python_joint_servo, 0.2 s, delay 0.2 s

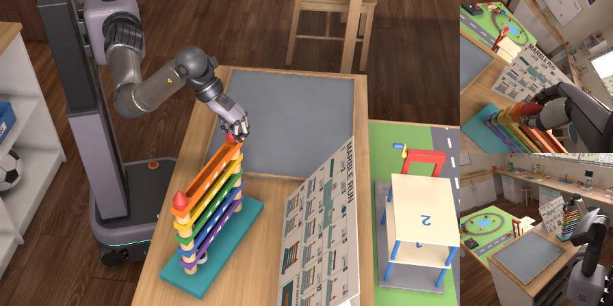R joints 151 93 82 68 -121 -101 1, 309 -643 1118, -3 2 -100, 76 -64 -4, 23, tips 14 20 106, 18 56 106, 3 55 106, -9 34 56. Torso joints 717. Base. Camera 166 -1529 1961, 10 70 -71, 98 -18 -3
arm.servo_j([2.636, 1.628, 1.430, 1.183, -2.117, -1.762, 0.019])
arm.gripper.move(0.023)
arm.move_thumb(0.014, 0.020, 0.106)
arm.move_index(0.018, 0.056, 0.106)
arm.move_middle(0.003, 0.055, 0.106)
arm.move_ring(-0.009, 0.034, 0.056)
torso.move(0.717)
base.move(0.000, 0.000, 0.000)

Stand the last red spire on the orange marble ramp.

arm.servo_j([2.631, 1.654, 1.423, 1.207, -2.114, -1.750, 0.026])
arm.gripper.move(0.009)
arm.move_thumb(0.015, 0.042, 0.100)
arm.move_index(0.017, 0.044, 0.102)
arm.move_middle(0.004, 0.047, 0.102)
arm.move_ring(-0.009, 0.033, 0.056)
